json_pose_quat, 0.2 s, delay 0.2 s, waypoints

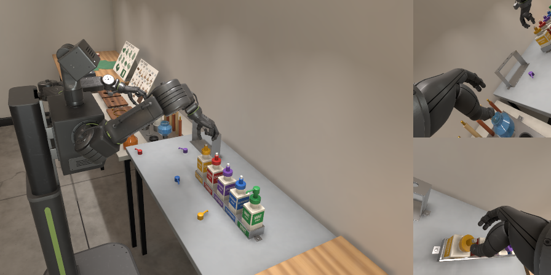R 544 -121 211, 0 -1 -100, 88 -48 1, 40, tips 12 13 104, 20 66 105, 5 66 105, -8 34 55, -18 33 48. L 423 422 202, 46 -27 -85, -73 42 -53, 45, tips 12 -11 104, 20 -68 105, 5 -68 106, -8 -34 55, -18 -33 50. Base. Camera -46 -1177 829, 43 78 -45, 88 -47 4
{"right": {"position": [0.544, -0.121, 0.211], "rotation": [0.005, 0.860, 0.510, -0.003], "gripper": 0.040, "thumb": [0.012, 0.013, 0.104], "index": [0.020, 0.066, 0.105], "middle": [0.005, 0.066, 0.105], "ring": [-0.008, 0.034, 0.055], "little": [-0.018, 0.033, 0.048]}, "left": {"position": [0.423, 0.422, 0.202], "rotation": [0.138, -0.480, 0.832, -0.240], "gripper": 0.045, "thumb": [0.012, -0.011, 0.104], "index": [0.020, -0.068, 0.105], "middle": [0.005, -0.068, 0.106], "ring": [-0.008, -0.034, 0.055], "little": [-0.018, -0.033, 0.050]}, "base": [0.000, 0.000, 0.000]}

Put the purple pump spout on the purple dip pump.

{"right": {"position": [0.556, -0.014, 0.181], "rotation": [0.001, 0.791, 0.612, 0.000], "gripper": 0.041, "thumb": [0.012, 0.012, 0.104], "middle": [0.005, 0.067, 0.106], "little": [-0.018, 0.033, 0.049]}, "left": {"thumb": [0.012, -0.010, 0.104], "little": [-0.018, -0.033, 0.049]}}
